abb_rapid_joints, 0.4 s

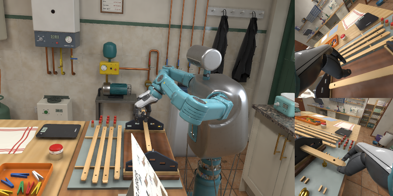R joints 106 67 -98 142 53 -54 98, 437 -132 959, 0 50 -87, 100 2 0, 8, tips 16 30 124, 15 62 125, 6 45 62. L joints 119 53 -87 130 73 -98 92, 466 212 1037, 0 -1 -100, -96 -29 1, 14, tips 15 -27 124, 16 -67 125, 7 -44 75. Torso joints 231. Base. Camera 542 1322 1516, -8 -95 -31, -100 7 6
T_ROB_R: MoveAbsJ [106.2,66.5,-97.7,141.9,52.8,-53.9,97.5], vmax, fine, tool0;
T_ROB_R: g_MoveTo 8.2;
T_ROB_R: Set_thumb [15.7,30.2,124.1];
T_ROB_R: Set_index [15.3,61.8,125.5];
T_ROB_R: Set_middle [6.4,45.0,62.4];
T_ROB_L: MoveAbsJ [119.1,52.7,-86.9,130.5,72.8,-98.1,91.6], vmax, fine, tool0;
T_ROB_L: g_MoveTo 14.0;
T_ROB_L: Set_thumb [15.4,-26.6,124.0];
T_ROB_L: Set_index [15.5,-67.4,124.9];
T_ROB_L: Set_middle [6.6,-43.7,74.6];
Set_torso [231.5];
Set_base [0.0,0.0,0.0];

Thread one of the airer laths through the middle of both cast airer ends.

T_ROB_R: MoveAbsJ [104.1,55.1,-95.7,141.1,47.8,-60.5,107.6], vmax, fine, tool0;
T_ROB_R: g_MoveTo 0.0;
T_ROB_R: Set_thumb [16.7,43.2,120.2];
T_ROB_R: Set_index [17.3,48.7,121.4];
T_ROB_R: Set_middle [6.3,44.9,63.2];
T_ROB_L: MoveAbsJ [116.6,64.2,-87.4,130.2,69.4,-95.3,83.4], vmax, fine, tool0;
T_ROB_L: g_MoveTo 14.2;
T_ROB_L: Set_thumb [15.5,-26.4,124.0];
T_ROB_L: Set_index [15.5,-67.6,124.9];
T_ROB_L: Set_middle [6.5,-43.2,74.2];
